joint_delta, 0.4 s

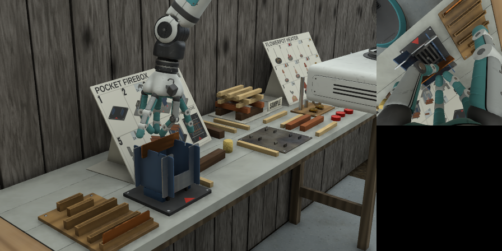R joints -33 40 104 19 30 13, 509 341 190, 2 20 -98, 100 7 3, 14, tips 0 -15 146, 96 -31 142, 10 12 147, -9 12 147, -95 -31 142. Torso joints 867. Base. Camera -364 1114 596, 67 -67 -32, -71 -70 -1

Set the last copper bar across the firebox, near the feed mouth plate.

R401517461475510622504t500498500i516495489m501502500r498503500l484494488 B500500500
